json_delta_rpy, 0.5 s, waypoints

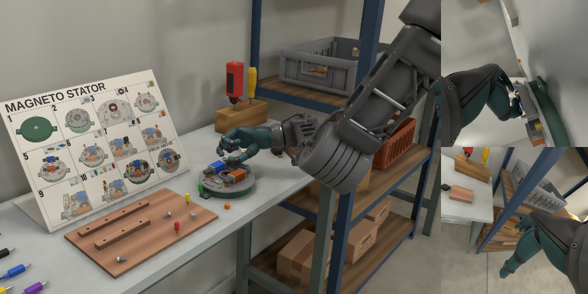R 384 -29 169, 0 0 -100, 100 1 0, 96, tips 15 -12 123, 21 106 124, 4 106 125, -13 107 122. L 442 509 56, -34 89 -30, -93 -37 -6, 10, tips 18 -29 106, 18 -64 108, 7 -43 74, -10 -40 65. Base. Camera -501 780 529, 88 -25 -41, -27 -96 1

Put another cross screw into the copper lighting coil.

{"left": {"position": {"x": -14.5, "y": 9.3, "z": 28.5}, "rotation": {"roll": -5.1, "pitch": -3.5, "yaw": 5.7}, "thumb": {"thumb_x": 0.0, "thumb_y": -0.1, "thumb_z": 0.0}, "middle": {"middle_x": 0.0, "middle_y": -0.1, "middle_z": 0.1}, "ring": {"ring_x": 0.0, "ring_y": 0.0, "ring_z": 0.7}}}
